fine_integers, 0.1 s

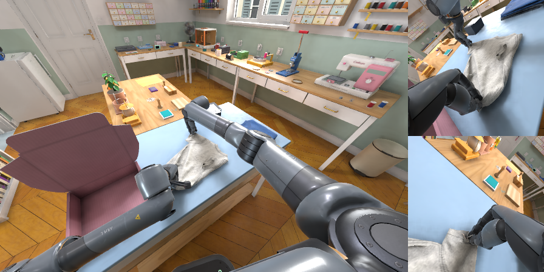R 752 -105 33, -18 -7 -98, 90 38 -19, 0, tips 16 38 125, 24 52 125, 6 51 126, -13 48 120. L 429 28 50, -6 0 -100, -98 19 6, 0, tips 16 -38 124, 24 -51 125, 6 -51 126, -13 -48 121. Base. Head -14 43. Camera 130 -21 579, 71 -18 -68, -25 -97 0
75244,-10492,3270,-16689,-25154,2373,0,1644,3803,12488,2391,5219,12546,560,5149,12585,-1264,4773,12050,42939,2810,5012,19688,-23842,-560,0,1573,-3815,12414,2377,-5055,12495,560,-5078,12573,-1264,-4782,12052,0,0,0,-2504,7497

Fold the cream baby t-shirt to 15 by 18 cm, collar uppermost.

75308,-10498,3104,-16700,-25161,2372,0,1978,6363,11529,2290,3711,11944,560,4238,12123,-1216,4771,12049,42968,2843,5007,19688,-23839,-560,0,2028,-6769,11076,2285,-3345,11724,560,-3995,11996,-1265,-4816,12052,2,0,-2,-2476,7489
